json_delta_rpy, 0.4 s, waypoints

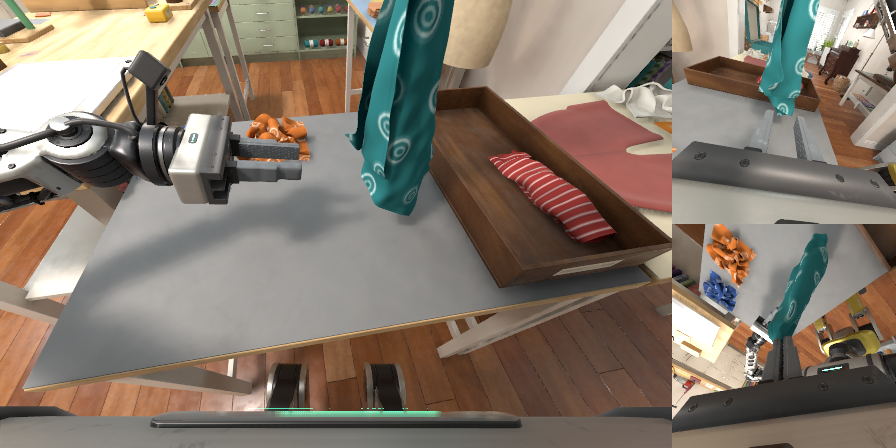R 399 -80 393, -8 41 -91, -47 -82 -33, 2. L 365 58 155, 17 -97 -19, -99 -17 0, 30. Base. Head 0 53. Camera 114 0 352, 61 0 -80, 0 -100 0

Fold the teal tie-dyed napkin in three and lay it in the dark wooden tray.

{"right": {"position": {"x": 5.6, "y": 1.1, "z": -0.1}, "rotation": {"roll": 0.1, "pitch": -6.7, "yaw": 14.7}, "grip": 0.05}, "left": {"position": {"x": -1.8, "y": -3.4, "z": 1.9}, "rotation": {"roll": 0.5, "pitch": 0.0, "yaw": 0.0}}, "base": {"forward": 0.0, "left": 0.1, "turn_left": 0.0}}
